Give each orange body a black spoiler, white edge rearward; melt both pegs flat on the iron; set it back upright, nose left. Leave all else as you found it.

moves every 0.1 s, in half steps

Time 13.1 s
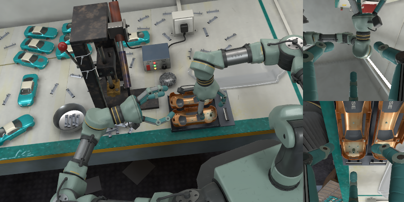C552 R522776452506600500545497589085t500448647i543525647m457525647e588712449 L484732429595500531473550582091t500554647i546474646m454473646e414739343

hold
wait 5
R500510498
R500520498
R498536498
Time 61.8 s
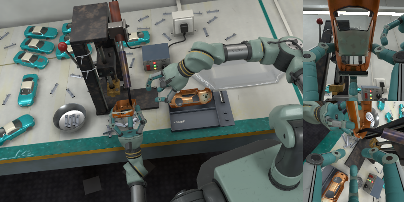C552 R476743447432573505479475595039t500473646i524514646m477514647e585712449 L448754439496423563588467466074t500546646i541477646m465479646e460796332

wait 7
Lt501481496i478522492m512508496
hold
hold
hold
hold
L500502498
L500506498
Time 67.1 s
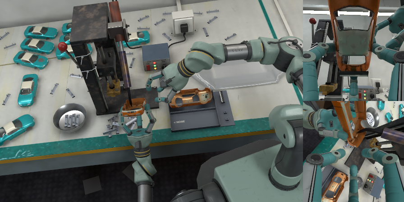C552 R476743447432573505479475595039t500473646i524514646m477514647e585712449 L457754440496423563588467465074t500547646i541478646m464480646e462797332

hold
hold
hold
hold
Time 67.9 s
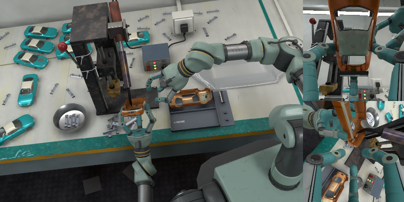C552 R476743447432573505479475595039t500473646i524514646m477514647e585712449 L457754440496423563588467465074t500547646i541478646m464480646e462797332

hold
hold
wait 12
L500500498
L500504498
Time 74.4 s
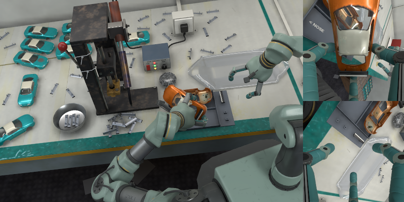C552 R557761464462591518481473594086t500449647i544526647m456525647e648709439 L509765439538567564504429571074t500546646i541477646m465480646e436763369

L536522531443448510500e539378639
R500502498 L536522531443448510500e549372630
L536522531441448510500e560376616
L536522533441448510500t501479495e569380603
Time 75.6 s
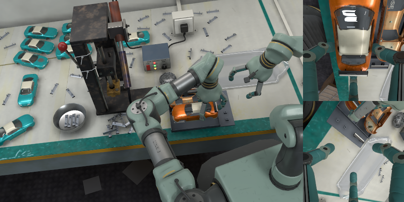C552 R557761464462591518481473594086t500449647i544526647m456525647e648709439 L523781452499600500444500583074t500547646i542478646m465480646e468728409

L500524498
hold
hold
hold
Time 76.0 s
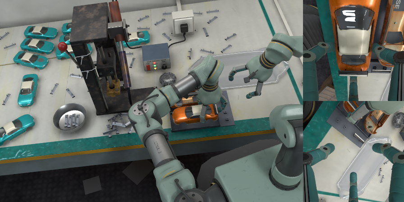C552 R557761464462591518481473594086t500449647i544526647m456525647e648709438 L523784452499600499443500582074t500547646i542478646m465480646e468730409

hold
Lt501480496i477521492m510508497
hold
R498500498 L498500498
R496500498
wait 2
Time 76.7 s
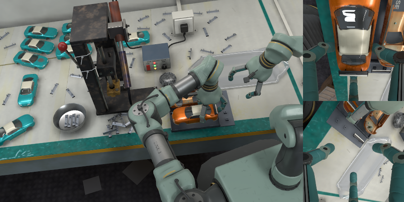C552 R557761464462591518481473594086t500449647i544526647m456525647e648709439 L523784452499600499443500582074t500547646i542478646m465480646e468730409

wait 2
L498506498
L498512498
L500520498
L500526498502502500500
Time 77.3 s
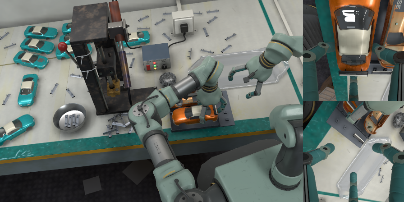C552 R557761464462591518481473594086t500449647i544526647m456525647e647709439 L523785452499600499443500582074t500547646i542478646m465480646e468731409

L500528498
L500526498t501480496i476522491
L500520498500500500500
L500512498
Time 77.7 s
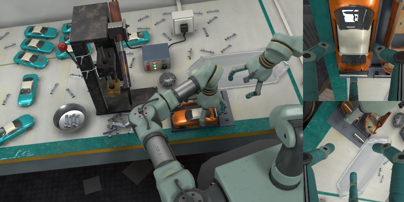C552 R557761464462591518481473594086t500449647i544526647m456525647e647709439 L523790452499600500444499583074t500547646i541478646m465480646e468734408

L500506498t501480496i477521492
hold
hold
L498504498t501490498i488511497m505504499
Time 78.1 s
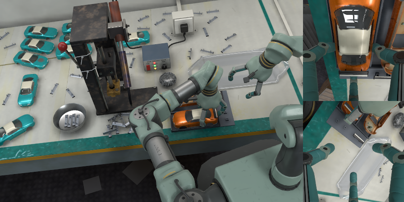C552 R557761464462591518481473594086t500449647i544526647m456525647e647709439 L523790452499600500444500583074t500547646i542478646m465481646e468735408

Lt500501500i500500501m501500500
Lt500501500i501499500m499499500
R500502498 Lt500502500i502499500m498499500
Lt500503500i503499499m496498500
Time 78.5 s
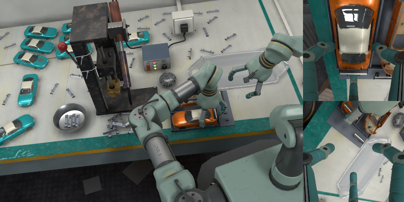C552 R557761464462591518481473594086t500449647i544526647m456525647e647709439 L523790452499600500444500583078t500550646i544476647m464480645e468735408

Lt500504500i503498500m491495501
Li502498500m489493501
Lt500500501i500499500m490493501
Lt500499500i499499500m497498500
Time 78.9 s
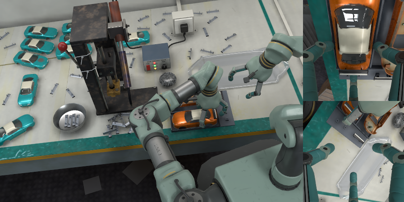C552 R557761464462591518481473594086t500449647i544526647m456525647e648709439 L523791452499600500444500583090t500553647i546475646m454473646e468735408

L500500498
Lm501501500
hold
L500498498
L500494498
L498482498500500498500
L498464496
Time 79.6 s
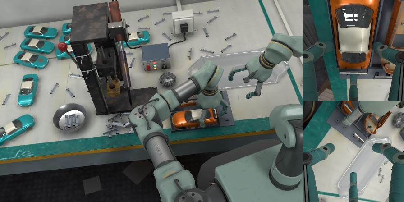C552 R557761464462591518481473594086t500449647i544526647m456525647e648709439 L523790452499600500444500583088t500552646i545474646m455474646e468734408

L490444493503498490500t500503500i502499500m498499500
L479428487505498480500
R494500498500502498500 L463420479506496464500
R486502499498506496500 L448420472510494449500i501499500e394530437
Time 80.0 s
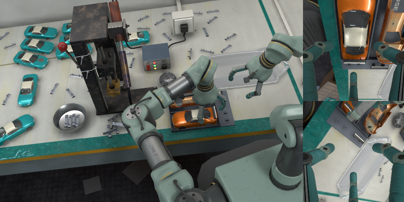C552 R557761464462591518481473594087t500449647i544526647m456525647e647709439 L521779450508600502443503582092t500554646i547473646m453473646e461731406

R466504504495516490500 L438422466512492439500e385554416
R443508512489530485500 L432426461513492433500
R419510519483542479500 L430426461515492431500
R402512525480552473500 L430428461513492431500
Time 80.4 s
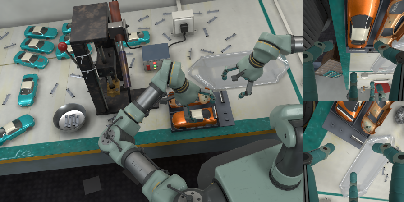C552 R550762466471594517492480598087t500449647i544526647m456525647e636707444 L511766445542590510443518580093t500555646i547473646m453473646e443740392

R392512527478556470500 L432428461513490431500
R388512528478558468500 L434428461513490431500
R392516527478558470500 L434428461515490431500
R398520525480556473500 L436428462515492431500
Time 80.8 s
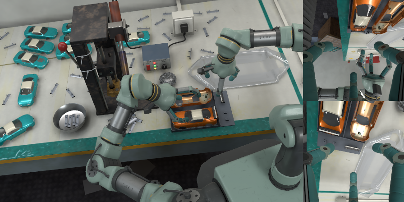C552 R532764470493599510521492597087t500449647i544526647m456525647e605702450 L501753439573566519449533579093t500555646i547473646m453473646e433752374

R412532520484548477500 L436428462515492431500e491572419
R435548514487536483500 L438430464515492431500
R461558509493522489500 L440432464513492431500
R484560505 L442434464513492433500
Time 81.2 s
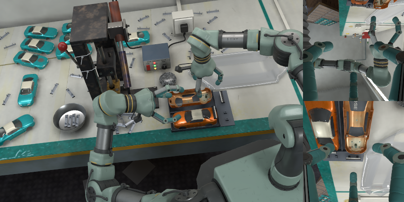C552 R520770473506600501543497590087t500449647i544526647m456525647e582705448 L491740434591531527460544580093t500555646i547473646m453473646e432764361

R496548502 L450442469512494443500
R502532500 L462454475509494455500
L475472484506496470500
L489486491
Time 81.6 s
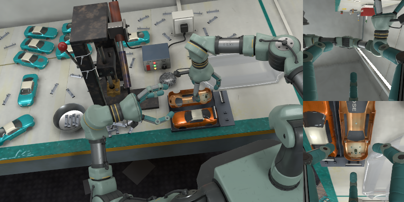C552 R519777473507600501544496590087t500449647i544526647m456525647e581709448 L484731429595503532471550582093t500555646i547473646m453473646e435772355

hold
hold
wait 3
L504500498
R504500500 L506500498
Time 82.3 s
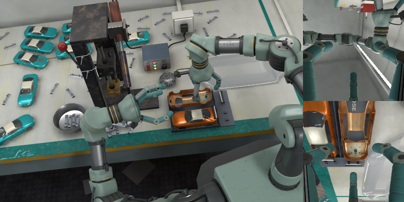C552 R520777474506600501544496590087t500449647i544526647m456525647e581709448 L483730429595500532472550582093t500555646i547473646m453473646e436772355

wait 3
L502502498
hold
R500502498
R500510500
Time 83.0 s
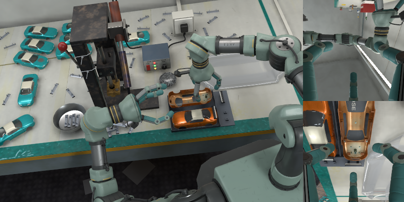C552 R520777474506600501544496590087t500449647i544526647m456525647e581709448 L484730429595500532472550582093t500555646i547473646m453473646e436772355

R500520502
R498534504
R498544504
R498548504500502500500
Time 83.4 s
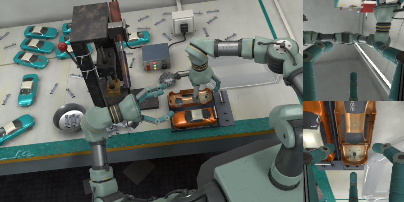C552 R519782475507600501544496590087t500449647i544526647m456525647e580712448 L484730429595500532472550582093t500555646i547473646m453473646e436772355

R498546504
R500536502
R500524500
hold
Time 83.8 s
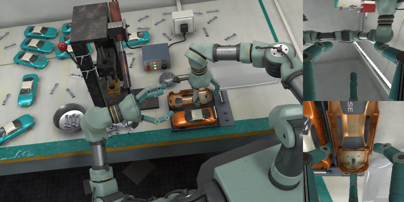C552 R519788475507600501545496589087t500449647i544526647m456525647e579716447 L484730429595500532472550582093t500555646i547473646m453473646e436772355

Rt500504500i496498500m504498500
R502502498t500512500i490494500m510494500
Rt500504500i497498500m503499500
Rt500505499i493495499m506497499
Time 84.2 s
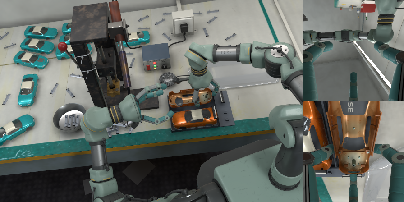C552 R519788475507600501545496589080t500452647i542526647m460523647e579717447 L484730429595500532472550582093t500555646i547473646m453473646e436772355

Rt500511498i485489497m513493497
Rt500516497i479486495m518489495
Rm517490496
hold
Ri481487496m516492497
Ri481486496
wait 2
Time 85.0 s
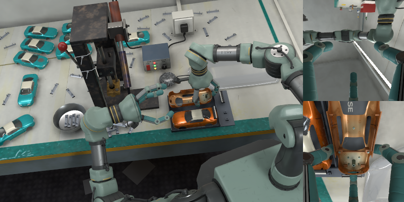C552 R519788475506600501545496589077t500453646i541525646m462522646e579717447 L484730429595500532472550582093t500555646i547473646m453473646e436772355

R500492498
R500482498
R502464498500500502500
R502450496500498504500
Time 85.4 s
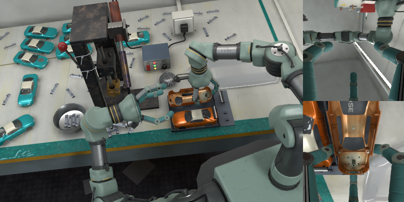C552 R519785475506600501545497589077t500453646i541524646m462522646e579715447 L484730429595500532472550582093t500555646i547473646m453473646e436772355

R507442490497498514500e541476509
R509442483494496526500i481485496e567490515
R516450471491494541500
R521458463488492555500
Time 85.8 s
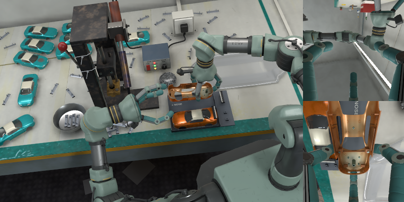C552 R520776472491600498542506591077t500453646i542524647m462522646e588712449 L483730429595500532472550582093t500555646i547473646m453473646e436773355

R523464457488492563500
R523466455485492567500
R521466453485492567500
R521468453485492569500
